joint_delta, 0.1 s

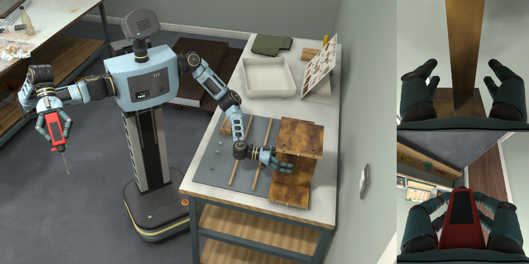R joints 107 86 -58 108 85 -94 -66, 463 -441 509, 74 -7 -67, 9 100 0, 35, tips 18 -27 129, 19 24 130, -19 25 130, -19 -25 130. L joints 41 32 -50 70 -42 -72 6, 679 412 184, 69 72 0, -72 69 0, 91, tips 19 53 132, 19 -54 132, -19 -54 132, -19 50 132. Torso joints 719. Base. Camera 1469 -397 1277, -68 32 -65, 45 89 -3

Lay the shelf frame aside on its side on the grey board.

R501499501499500498500485t500530488i504455470m505456474r504545470 L471506498570496446479521t500513500i500488499m500489499r500516499 B500500500
